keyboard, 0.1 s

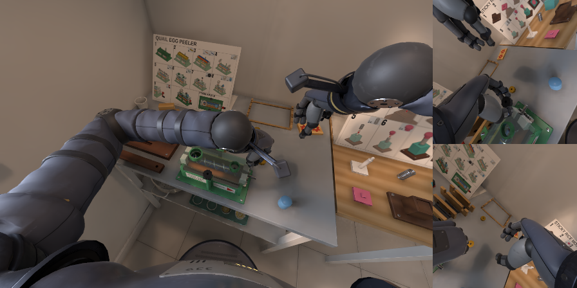R 221 302 290, 1 100 -1, 19 0 98, 36, tips 15 21 124, 24 73 125, 7 72 125, -10 40 66, -21 39 59. L 115 407 253, 0 100 0, -74 1 -68, 19, tips 15 -29 124, 24 -62 125, 6 -63 125, -10 -43 56, -22 -42 51. Base. Head 6 52. Camera 543, 0 79 61, 100 0 0

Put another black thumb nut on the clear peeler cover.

L> a17 r5 w12 q2 x15
